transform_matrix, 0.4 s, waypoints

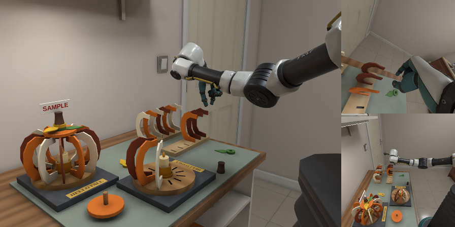R 309 -747 194, -5 -6 -100, -67 -73 8, 6, tips 15 31 125, 15 62 126, 6 43 74, -10 40 66, -21 39 60. Base. Camera 279 320 422, 17 -95 -25, -98 -17 1
matrix: 0.736 -0.675 -0.048 0.309 -0.677 -0.734 -0.059 -0.747 0.005 0.076 -0.997 0.194; gripper: 0.006; thumb: 0.015 0.031 0.125; index: 0.015 0.062 0.126; middle: 0.006 0.043 0.074; ring: -0.010 0.040 0.066; little: -0.021 0.039 0.060
base: 0.000 0.000 0.000

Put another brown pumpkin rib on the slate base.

matrix: 0.725 -0.687 -0.058 0.304 -0.689 -0.722 -0.062 -0.750 0.001 0.084 -0.996 0.194; little: -0.021 0.039 0.059
